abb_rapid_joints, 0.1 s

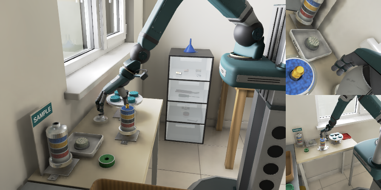R joints -29 44 107 -6 2, 558 294 905, -4 1 -100, 89 45 -3, 79, tips 15 0 125, 21 94 125, 4 94 126. Torso joints 701. Base. Camera 281 1068 1281, 19 -91 -36, -98 -21 1
MoveAbsJ [-28.9,43.5,106.6,-5.5,2.3], vmax, fine, tool0;
g_MoveTo 78.9;
Set_thumb [15.4,0.1,124.6];
Set_index [21.3,93.9,125.4];
Set_middle [3.6,94.1,125.5];
Set_torso [701.2];
Set_base [0.0,0.0,0.0];

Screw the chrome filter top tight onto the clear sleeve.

MoveAbsJ [-25.8,51.3,99.2,-7.3,4.9], vmax, fine, tool0;
g_MoveTo 79.2;
Set_thumb [15.5,0.0,124.6];
Set_index [21.3,94.2,125.3];
Set_middle [3.7,94.3,125.6];
Set_base [0.1,0.0,0.0];
